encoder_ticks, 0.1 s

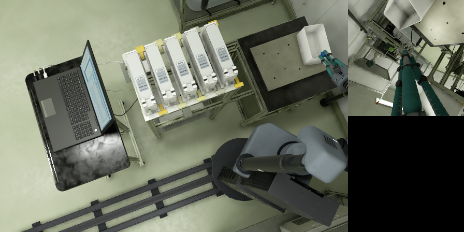R joints 55 -53 52 124 110 69 -100, 625 51 247, 60 64 -48, -40 -28 -87, 19. Torso joints 769. Base. Camera -218 439 1610, 15 8 -99, 50 -87 0
2673,1446,2636,3464,3302,2836,914,19,769,0,0,2048

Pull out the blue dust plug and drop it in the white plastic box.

2541,1538,2580,3412,3373,2567,1093,0,769,0,0,2048
